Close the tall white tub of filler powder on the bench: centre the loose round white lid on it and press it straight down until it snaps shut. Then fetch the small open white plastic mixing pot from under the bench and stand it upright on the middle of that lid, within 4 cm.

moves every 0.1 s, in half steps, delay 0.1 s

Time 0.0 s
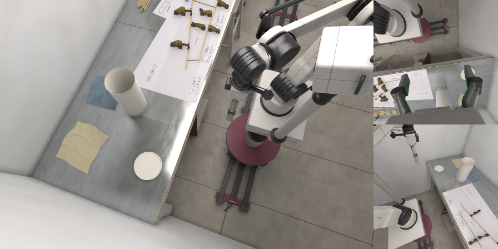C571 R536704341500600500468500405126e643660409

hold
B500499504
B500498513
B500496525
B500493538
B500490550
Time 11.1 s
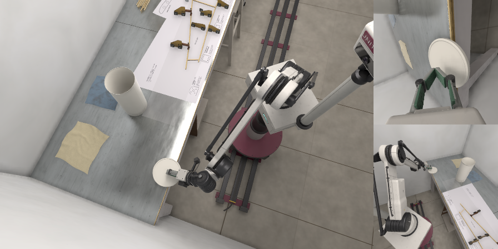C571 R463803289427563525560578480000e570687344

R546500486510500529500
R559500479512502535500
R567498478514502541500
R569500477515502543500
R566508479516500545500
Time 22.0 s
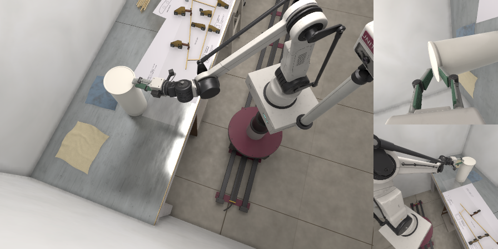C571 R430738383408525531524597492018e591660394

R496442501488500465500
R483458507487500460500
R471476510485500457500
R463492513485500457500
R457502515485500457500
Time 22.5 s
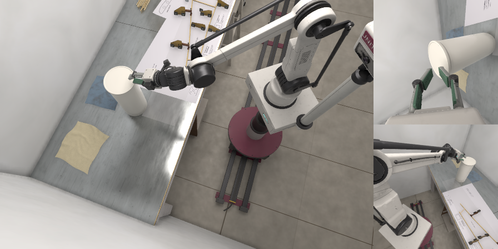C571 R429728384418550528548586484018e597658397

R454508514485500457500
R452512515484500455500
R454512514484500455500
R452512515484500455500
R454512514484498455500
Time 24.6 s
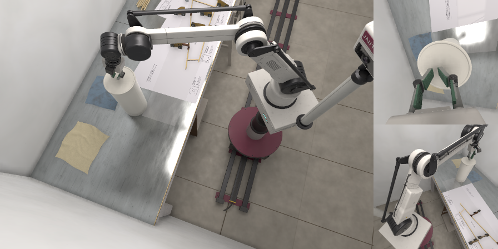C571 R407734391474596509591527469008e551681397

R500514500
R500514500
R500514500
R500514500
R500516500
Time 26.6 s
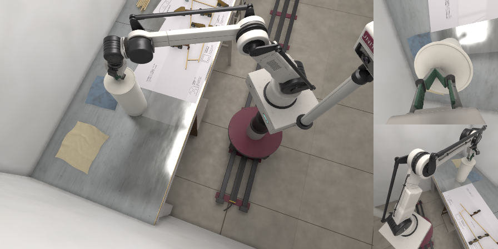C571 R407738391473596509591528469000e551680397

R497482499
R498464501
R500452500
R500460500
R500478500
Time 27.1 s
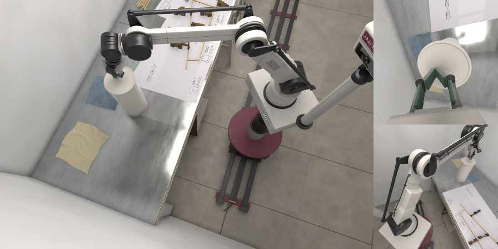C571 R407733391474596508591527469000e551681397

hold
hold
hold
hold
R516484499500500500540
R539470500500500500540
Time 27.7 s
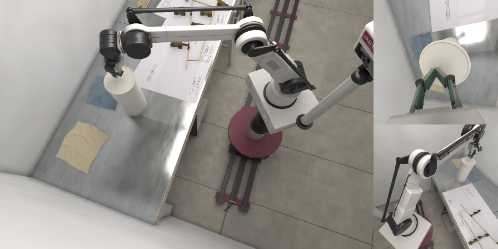C571 R407731391474596508591527469000e551681397

R569464513497504502540
R596470531490510507540
R607492558482516510540
R611512577478520510540
R606530588475522512540
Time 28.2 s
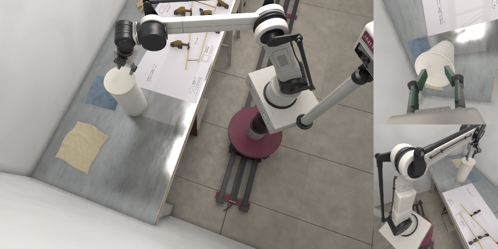C571 R420726395471596506589529464047e566670400

R602542593473524514540
R601546596473524514530
R601548598473524514500
R598548598473524514500
R598548598472524512500
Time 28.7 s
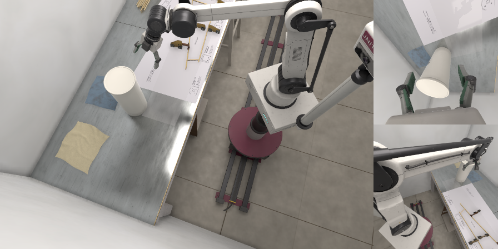C571 R441733413462592494579529445106e591660406

R600546597473524514500
R598548598475524512500
R598548598475524512500
R598548598473524514500
R598548598473524514500
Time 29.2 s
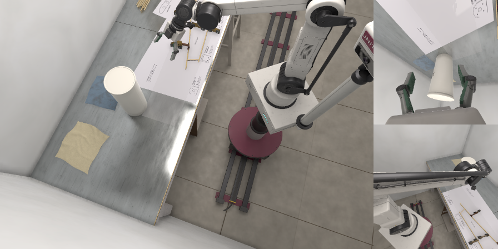C571 R460743432451586484565524428106e608656407

R598548598473524514500
R598548598475524512500
R598548598475524512500
R598546598473524514500
R597546596473524514500
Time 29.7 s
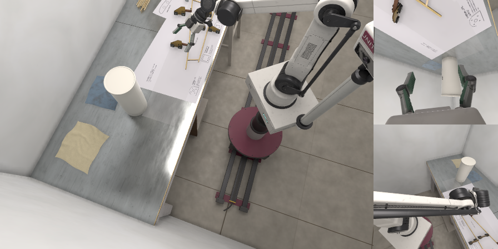C571 R482753453439576477549514414106e617656406

R589544592475522512500
R581540583478520510500
R569534569481518508500
R554526555485514506500
R536518536
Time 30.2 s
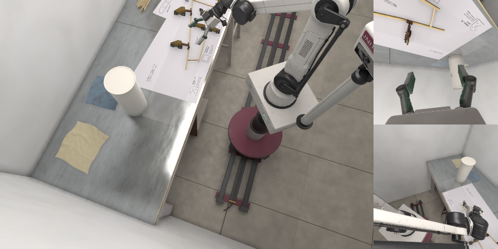C571 R499761470429566475535503406106e616656409

hold
hold
hold
hold
hold
B501501498
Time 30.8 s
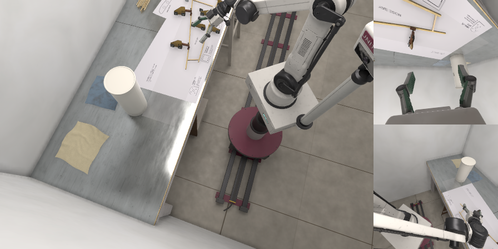C571 R502763473428565475533500406106e615656411

B505506493
B511514484
B517522476
B521529468
B525536461
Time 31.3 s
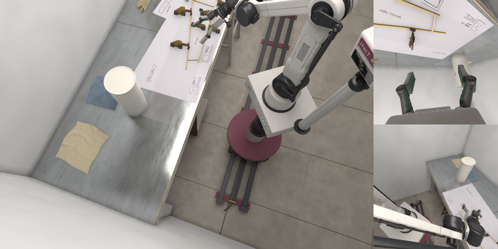C571 R503763472427565479528500404106e613656405

B529542454
B531549449
B531555445
R502498499 B530559442
B529562439
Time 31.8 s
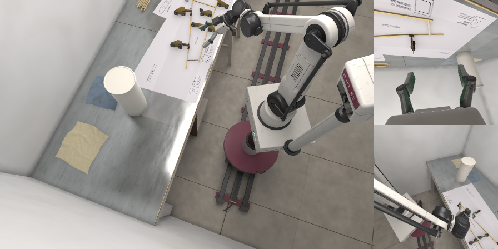C571 R509763465424564493510500400106e605656381

B527564438
B524565439
B520564441
B516562444
B513558448
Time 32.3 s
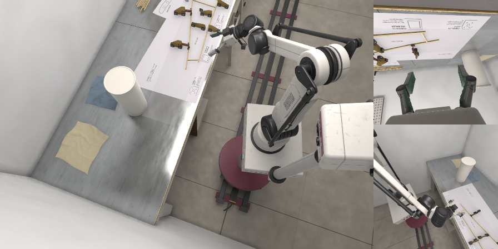C571 R521763452424565510487500401106e595656348

B509552453
B506545458
B504538465
B502530473
B501521481
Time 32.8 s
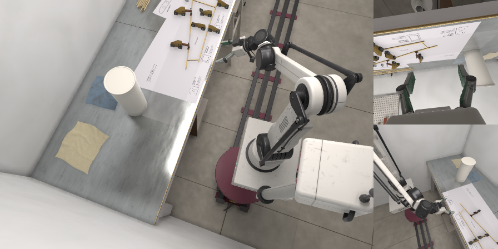C571 R532763440427565521473500404106e588656324

B500511490
hold
hold
hold
hold
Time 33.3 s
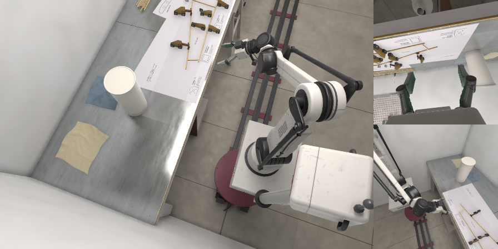C571 R535763437427565524469500405106e587656319

hold
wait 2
R500502500
R500508500e500508500
R500516500e500518500
R500526500e499528498
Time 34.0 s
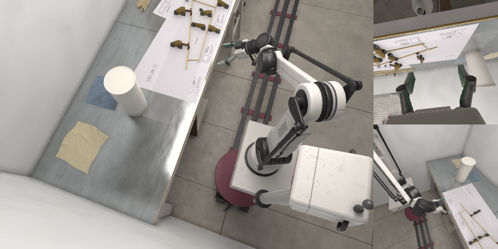C571 R534764437428565524469500405106e587656319

R500534500e499536498
R500542500e500544500
R500550500e500550500
R500558500e499554503
R500566500e498556508
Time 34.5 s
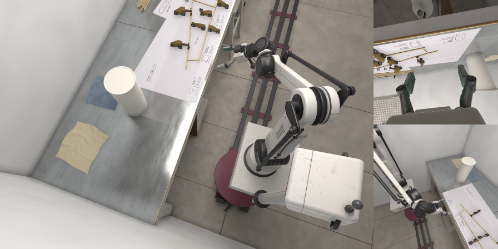C571 R534771437428565524469500405106e587663319

R500568500e500556510
R500564500e499556506
R500558500e501556502
R500554500e499556498
R500554500e501556497
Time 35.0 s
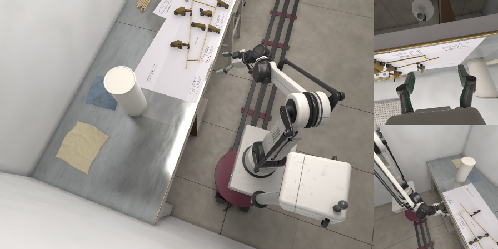C571 R534783437427565524469500405106e586674320

R500556500e500556500
R500556500e500556500
R500556500e500556500
R500554500e499556498
R500558500e500556500
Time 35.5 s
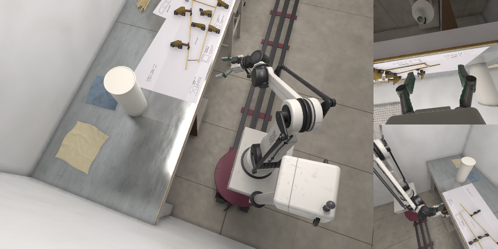C571 R534795437427565524469500405106e586685320

R500556500e500556500
R500556500e500556500
R500554500e501556497
R500558500e500556500
R500558500e500556500
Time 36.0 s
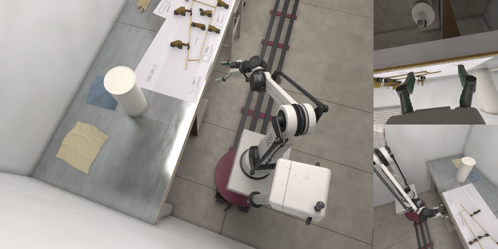C571 R534806437427565524469500405106e586696320

R500558500e500556500
R500556500e499556498
R500554500e501556497
R500554500e501556497
R500554500e501556497
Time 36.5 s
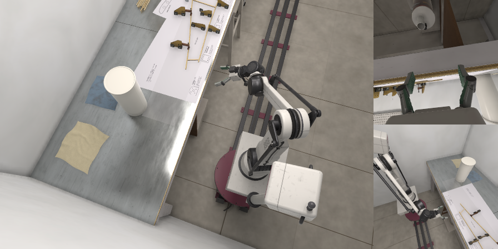C571 R534817437427565524469500405106e586708320

R500556500e500556500
R500556500e500556500
R500554500e501556497
R500556500e500556500
R500554500e501556497
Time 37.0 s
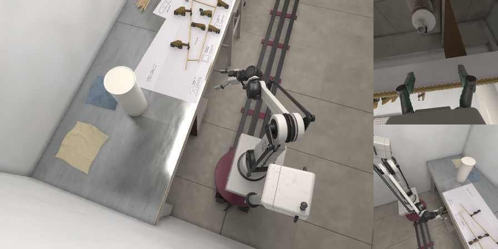C571 R534827437427565524469500405106e586719320

R500556500e500556500
R500556500e500556500
R502556499e500556500
R500558500e500556500
R500556500e500556500
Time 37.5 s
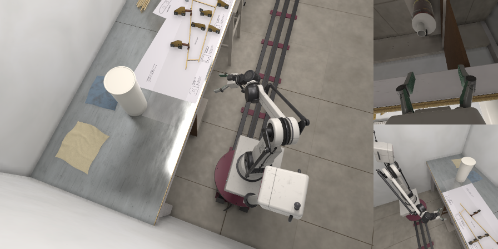C571 R534838437427565524469500405106e586730320

R500556500e500556500
R500554500e501556497
R500556500e499556498
R500556500e500556500
R500556500e500556500
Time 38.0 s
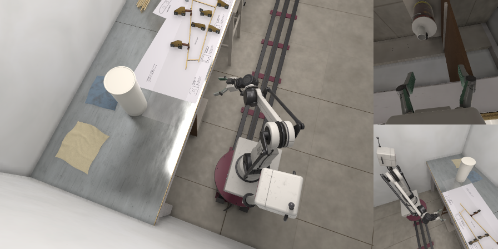C571 R534851437427565524469500405106e586741320

R500554500e501556497
R500548500e500556493
R500542500e500554490
R500534500e500544490
R500524500e501530494
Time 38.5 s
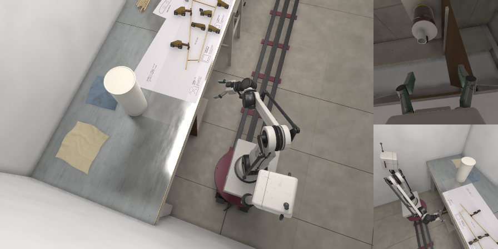C571 R534860437428565524469500405106e586752319

R500516500e499516498
hold
hold
hold
hold
R491518511
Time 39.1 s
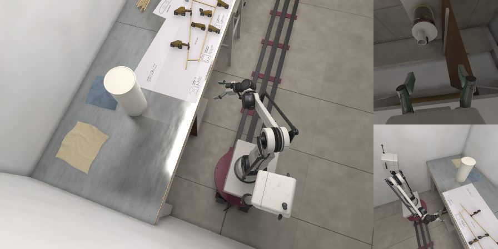C571 R534863437428565524469500405106e587756319

R477538523
R460566541
R448588555
R437602564
R435610568500502500500
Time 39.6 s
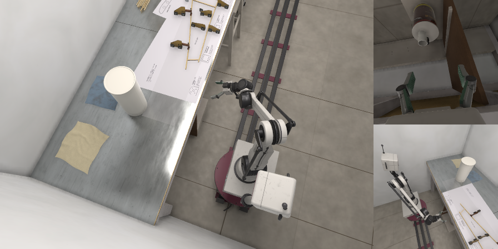C571 R529871442427565524469500405106e585757331

R432610568
R434612569
R431612569
R432612571
R434612569
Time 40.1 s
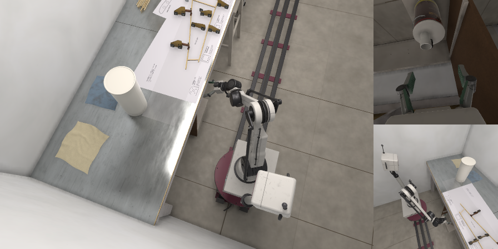C571 R516893456427564524468500405106e577768359

R434612569
R432612568500502500500
R432610568
R437604564
R443594558
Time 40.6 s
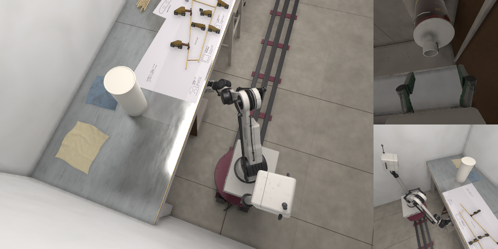C571 R504913469427564524468500405106e567785382

R452578547
R463562538
R476540526
R487522513
hold
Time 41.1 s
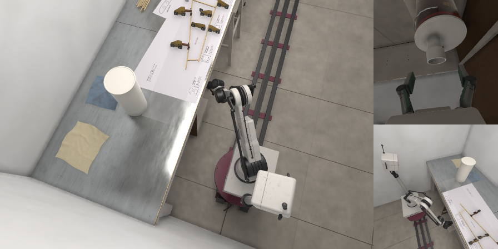C571 R494929479427564525468500405106e561799394

hold
hold
hold
R488514503
R473530506
R453550510
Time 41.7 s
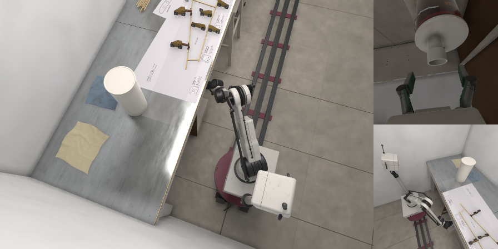C571 R493931480428564525468500405106e560801395

R440562512
R434572516
R430574518
R436570517
R444564517
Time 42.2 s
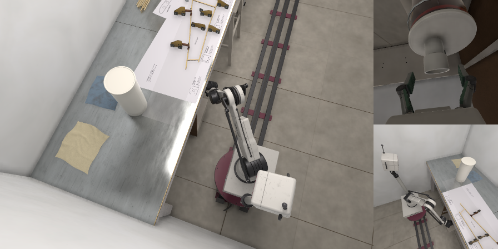C571 R482943483427564525468500405106e553812400

R454550514
R466538511
R477522506
R489512502
hold
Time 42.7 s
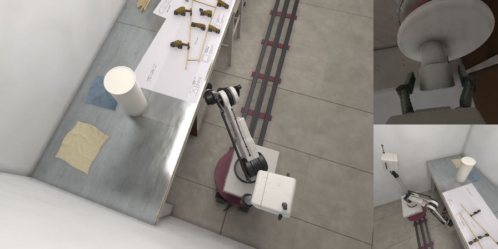C571 R473953486428564525468500405106e547822403

hold
hold
R500500500500502500460
R500500500500500500460
R500500500500500500460
R500500500500500500460
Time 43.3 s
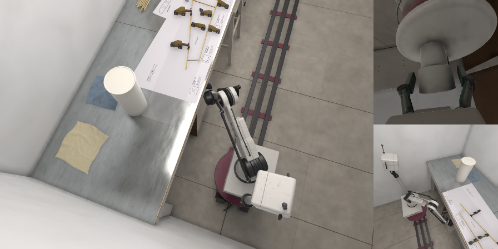C571 R472954486428564525467500406097e546823403

R500500500500500500460
R500500500500500500490
R500500500500500500490
R500500500500500500490
R500498500
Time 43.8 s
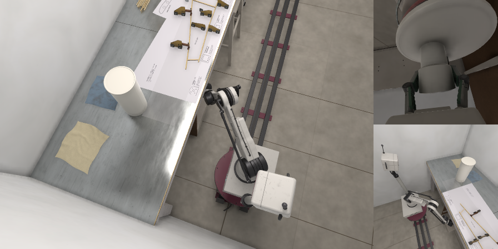C571 R472954486428564525467500405076e546823403

R500488500
R500476500
R503458501
R504446499
R506446498
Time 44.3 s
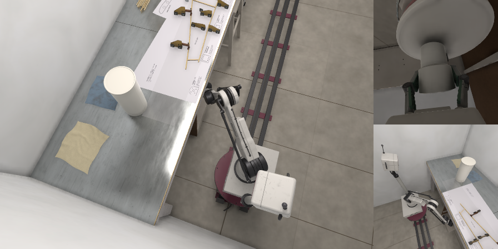C571 R473950486428564525467500405076e547820402

R508454497
R506470498
hold
hold
hold
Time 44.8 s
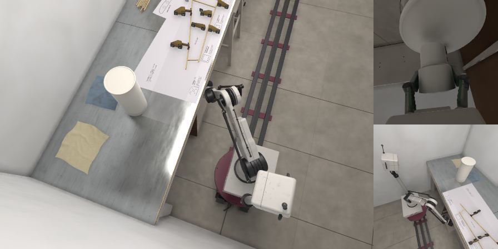C571 R474943486428564525467500405076e549813399

hold
R511484488500498500500
R525464476500494500500
R545436455500490500500
R560418442500486500500
R570404433500484500500
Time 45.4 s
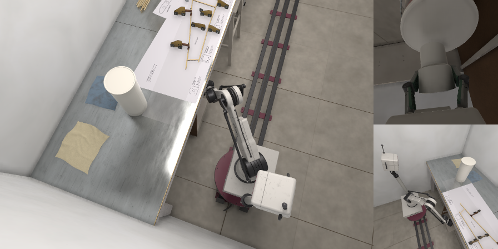C571 R476939483427564524469500405076e551809397

R575398429498482501500
R574396428498482501500
R576394427498482501500
R575394425500482500500
R575396425500480500500
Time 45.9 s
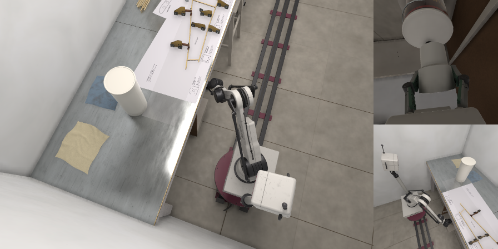C571 R491918469425564515480500402076e562790386

R575396425500480500500
R576396427498482501500
R576394427498482501500
R576396427498482501500
R576396427500482500500
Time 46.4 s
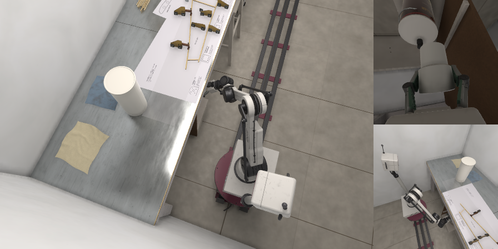C571 R506898454424565506493500400076e573773368

R576396427501482502500
R576396427501482502500
R576396427498482501500
R576396427498482501500
R573396426498482501500
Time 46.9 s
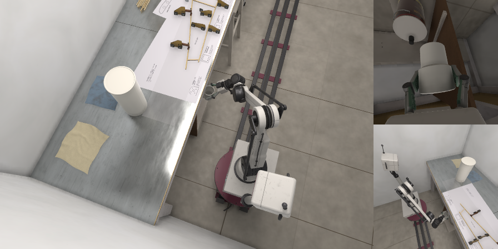C571 R521877439424564497505500400076e582762346

R569402431500482500500
R562412438500484500500
R552426448500486500500
R542442459498490501500
R528462474498492501500
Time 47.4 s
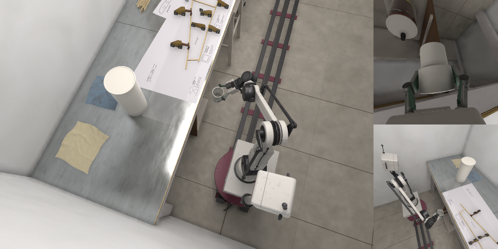C571 R534858426425565488516500401076e586756325

hold
hold
hold
R500498500
hold
hold
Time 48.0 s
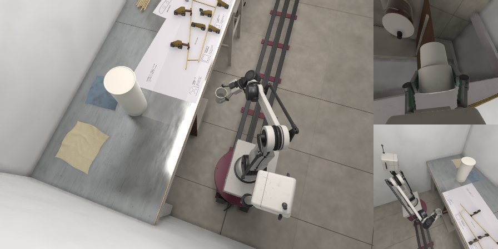C571 R538853422425564485519500402076e587756321

R500496500
R500488500e501488497
R500476500e501476497
R500464500e500464500
R500454500e501454497
R500444500e499448496
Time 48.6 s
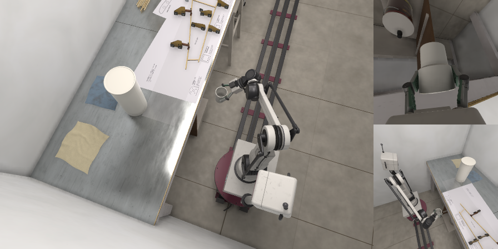C571 R538850422425564485519500402076e587753321

R500434500e500444493
R500434500e500442493
R500436500e501442494
R500440500e501442497
R500442500e501442497
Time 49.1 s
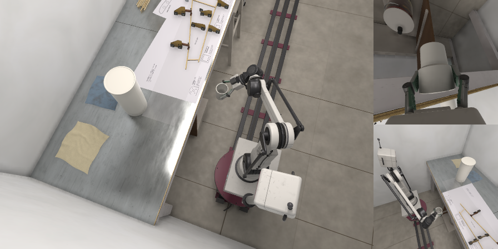C571 R538839422425564485519500402076e587742320

R500442500e501442497
R500440500e501442497
R500442500e501442497
R500442500e501442497
R500444500e500442500
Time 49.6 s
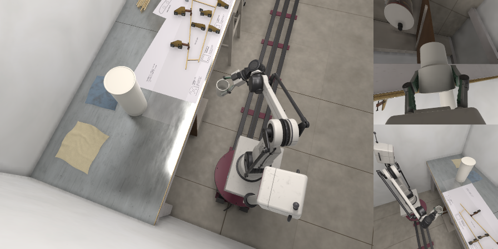C571 R538826422425564485519500402076e587731320

R500442500e501442497
R500444500e501442497
R500442500e501442497
R500444500e501442497
R500442500e501442497
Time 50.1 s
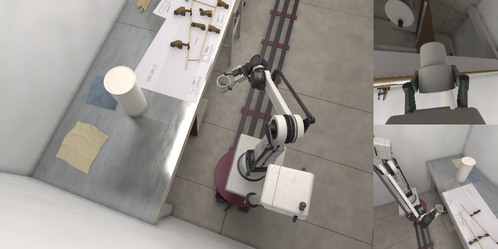C571 R538815422425564485519500402076e587719320

R500440500e501442497
R500440500e501442497
R500442500e501442497
R500444500e499442498
R500442500e501442497
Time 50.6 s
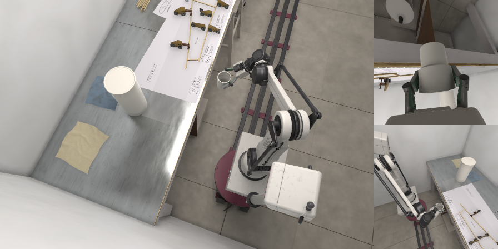C571 R538805422425564485519500402076e587708320

R500442500e501442497
R502442499e501442497
R502442499e501442497
R500442500e501442497
R500446500e500442500
